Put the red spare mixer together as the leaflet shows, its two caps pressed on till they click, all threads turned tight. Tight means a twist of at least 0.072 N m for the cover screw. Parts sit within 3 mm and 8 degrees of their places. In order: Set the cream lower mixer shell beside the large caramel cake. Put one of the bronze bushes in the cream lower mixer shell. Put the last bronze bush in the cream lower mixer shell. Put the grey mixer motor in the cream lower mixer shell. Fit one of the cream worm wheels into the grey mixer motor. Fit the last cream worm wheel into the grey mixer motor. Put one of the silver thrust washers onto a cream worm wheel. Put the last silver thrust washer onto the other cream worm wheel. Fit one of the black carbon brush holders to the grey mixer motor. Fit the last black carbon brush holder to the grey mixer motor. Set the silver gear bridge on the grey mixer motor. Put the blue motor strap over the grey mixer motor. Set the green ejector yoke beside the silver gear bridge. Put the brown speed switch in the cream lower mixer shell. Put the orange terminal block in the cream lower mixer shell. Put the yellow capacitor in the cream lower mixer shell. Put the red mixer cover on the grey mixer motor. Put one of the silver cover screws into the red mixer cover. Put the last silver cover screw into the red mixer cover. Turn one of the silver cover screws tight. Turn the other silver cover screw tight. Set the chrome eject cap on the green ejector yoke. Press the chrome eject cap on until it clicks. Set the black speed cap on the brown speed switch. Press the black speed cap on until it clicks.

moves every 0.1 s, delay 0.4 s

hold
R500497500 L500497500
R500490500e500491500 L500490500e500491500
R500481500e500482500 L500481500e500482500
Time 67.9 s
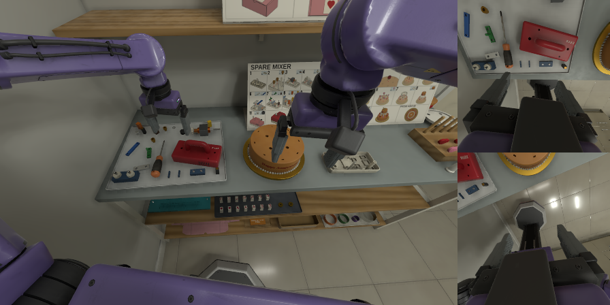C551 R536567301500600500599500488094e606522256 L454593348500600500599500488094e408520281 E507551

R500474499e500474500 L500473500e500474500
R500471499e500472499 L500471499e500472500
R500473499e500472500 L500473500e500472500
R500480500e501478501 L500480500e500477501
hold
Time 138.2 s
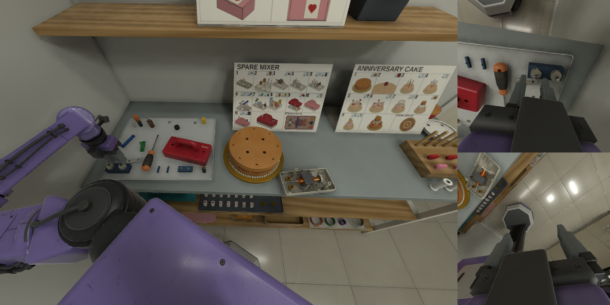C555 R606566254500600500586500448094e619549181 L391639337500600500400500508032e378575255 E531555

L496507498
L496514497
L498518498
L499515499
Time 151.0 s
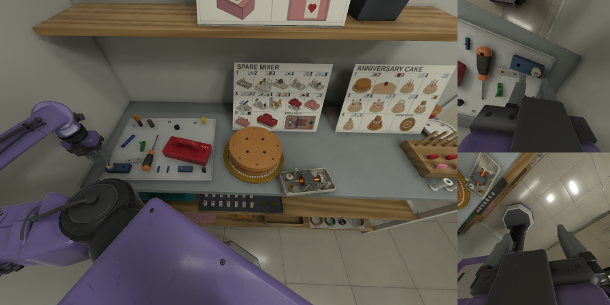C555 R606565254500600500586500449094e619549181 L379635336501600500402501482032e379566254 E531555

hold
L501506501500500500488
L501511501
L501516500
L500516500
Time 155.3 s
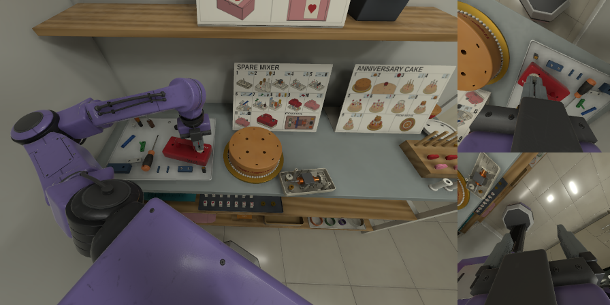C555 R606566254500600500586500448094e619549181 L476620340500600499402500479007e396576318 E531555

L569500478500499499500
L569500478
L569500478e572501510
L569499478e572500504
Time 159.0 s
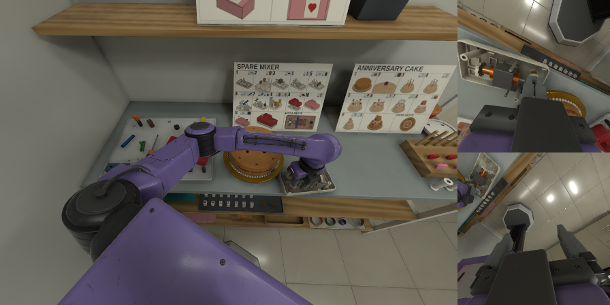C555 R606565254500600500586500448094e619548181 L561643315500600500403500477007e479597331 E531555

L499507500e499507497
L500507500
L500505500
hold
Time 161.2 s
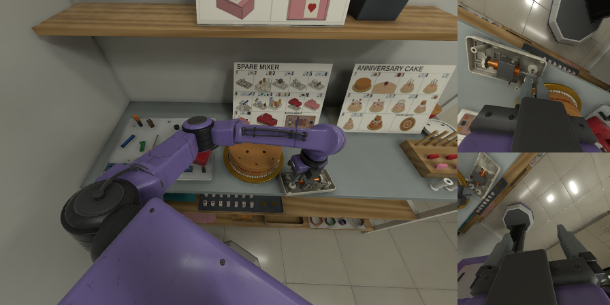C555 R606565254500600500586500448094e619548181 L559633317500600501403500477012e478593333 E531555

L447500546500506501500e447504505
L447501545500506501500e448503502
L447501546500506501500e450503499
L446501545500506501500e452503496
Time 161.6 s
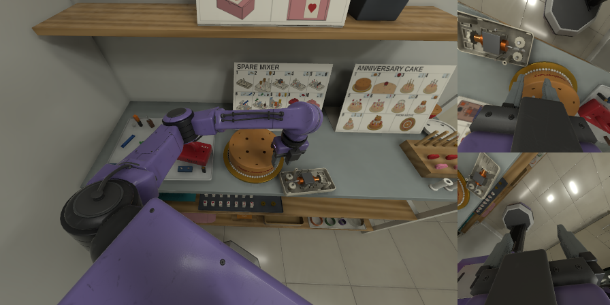C555 R606565254500600500586500449094e619549181 L546628328501600501402501483040e464590338 E531555

L447500546500506501500e455502494
L447500545500506500500e457501492
L447500545500506500500e459495492
L447500545500506500500e462490492
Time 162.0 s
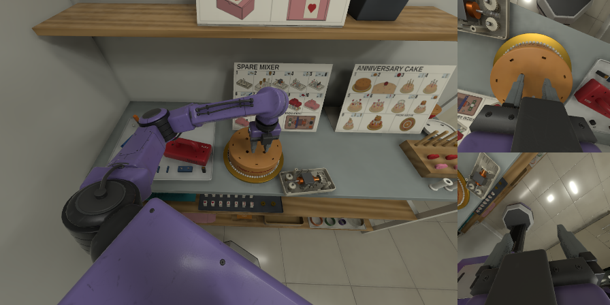C555 R606565254500600500586500449094e619549181 L526628345500600501400500491040e447592339 E531555

L447500546500506501500e466489492
L448500545500506501500e470488492
L448500545500506500500e473488492
L448500545500506500500e477490492
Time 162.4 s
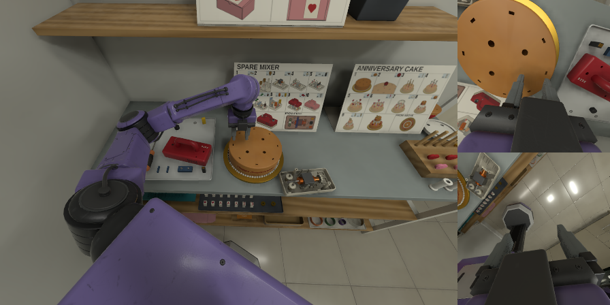C555 R606566254500600500586500449094e619549181 L509628360501600500400501498040e432592337 E531555

L447500545501506500500e480489493
L447500545501506500500e484490494
L447500545501506500500
L448503545500506500500
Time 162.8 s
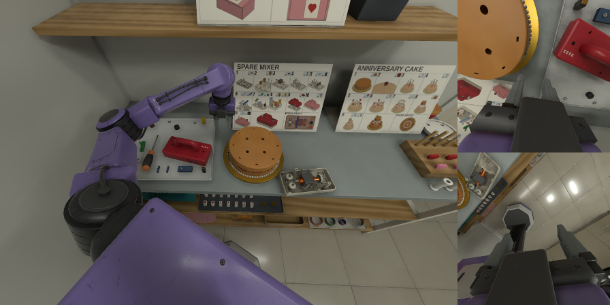C555 R606565254500600500586500448094e619549181 L494628374500600500400500504040e421588334 E531555

L449508544500506500500
L453520540500506500500
L459532535501506501500
L472541524
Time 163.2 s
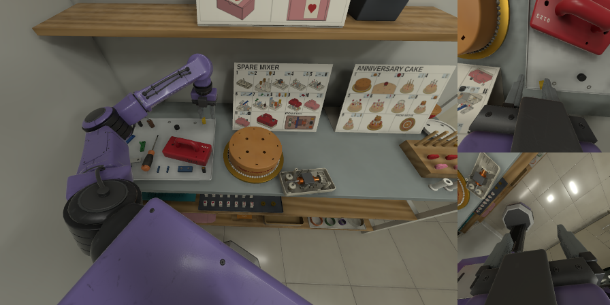C555 R606566254500600500586500448094e619549181 L476628389500600500401500511040e415585332 E531555

L483544515501503501500
L493540507
L498534502
L501522500
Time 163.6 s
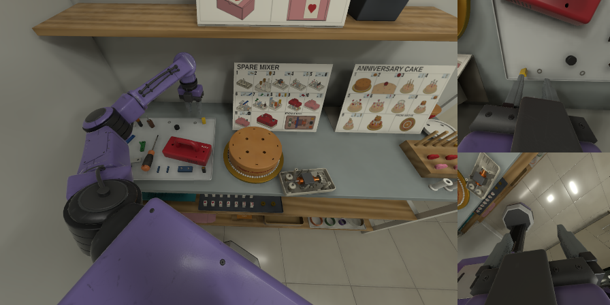C555 R606566254500600500586500449094e619549181 L458635404500600499402501518040e415585332 E531555

hold
L500504500
hold
L500500500
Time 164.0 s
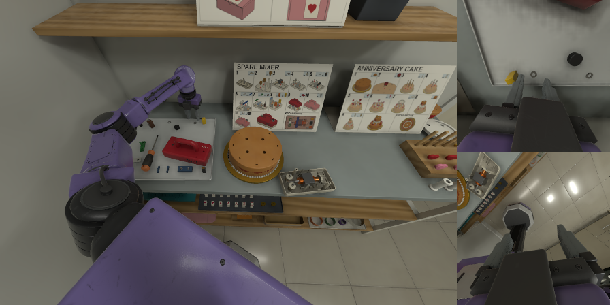C555 R606566254500600500586500448094e619549181 L455648406500600500402500520040e417589332 E531555

hold
L500502500500500500480
L500507499
L500513499
L500516499
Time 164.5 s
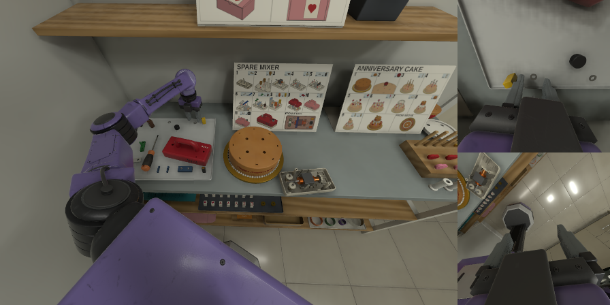C555 R606566254500600500586500448094e619549181 L455650406500600500402500520040e417590332 E531555

L500514499
L500509499
L500504500
hold
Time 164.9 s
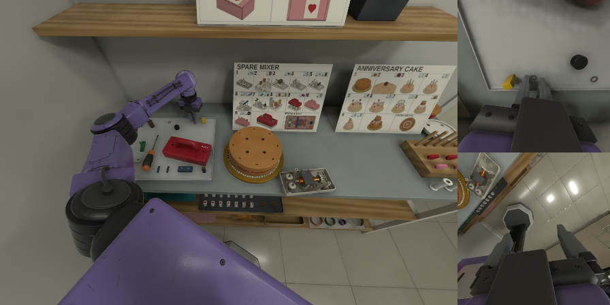C555 R606566254500600500586500448094e619549181 L455651406500600500402500520020e417590332 E531555

hold
hold
hold
L500501500
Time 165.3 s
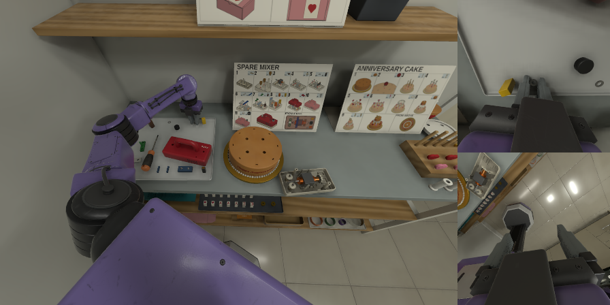C555 R606566254500600500586500448094e619549181 L456655406500600500402500520020e418591332 E531555

hold
L500500500500500500480
hold
hold
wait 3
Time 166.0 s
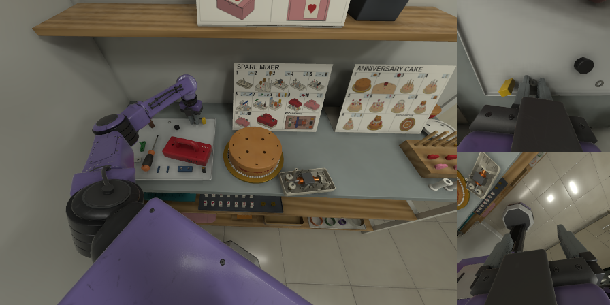C555 R606566254500600500586500448094e619549181 L456655406500600500402500520020e418591332 E531555

L500495500
L500487500
L502473499
L505460496e494490499
L513450490500501500500
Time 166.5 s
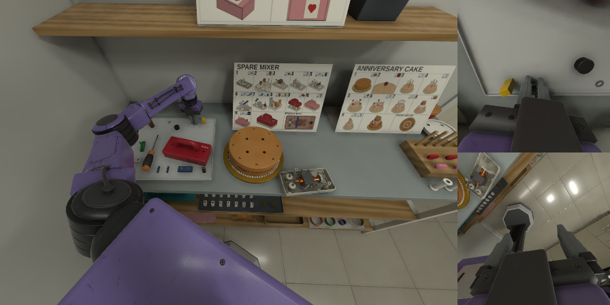C555 R606566254500600500586500448094e619549181 L456655406500600500402500520014e418591332 E531555

L521446483
L532452474
L542461467499501500500
L549474461e504496503
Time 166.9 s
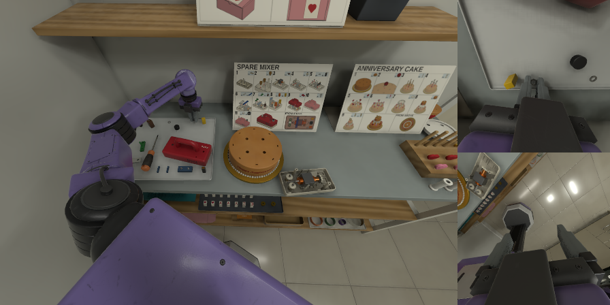C555 R606566254500600500586500448094e619549181 L456648406500600500402500520014e417588332 E531555

L553484458499501500500
L555493457499501500500
L556497456
L556500456500502500500e518503508
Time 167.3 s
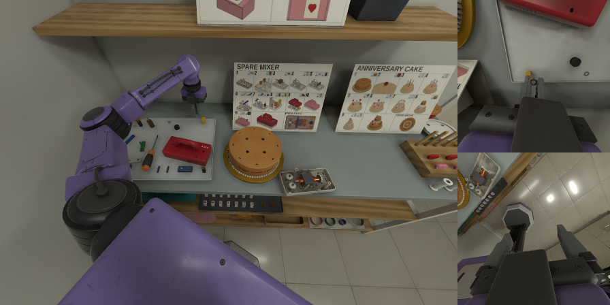C555 R606565254500600500586500448094e619549181 L465632399500600501402500521014e415584332 E531555

L556500456e522505509
L556500456e527506510
L556500456499501499500e529504510
L555500456499501499500e533503510
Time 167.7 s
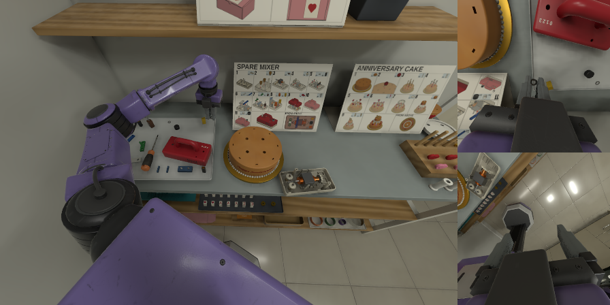C555 R606565254500600500586500448094e619549181 L481628387500600500402500522014e418583333 E531555

L555500456e538502510
L555500456500501500500e540501509
L555499457500502500500e545500508
L555499457e547499506
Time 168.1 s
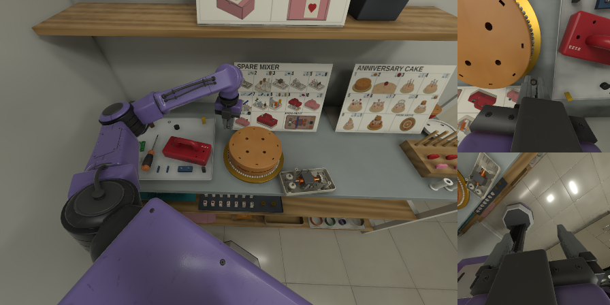C555 R606565254500600500586500448094e619548181 L500628372500600501403499523014e426585337 E531555

L555500457e549500503
L555500456500501499500e551499500
L555500456e552499497
L555500457500501499500e553497494
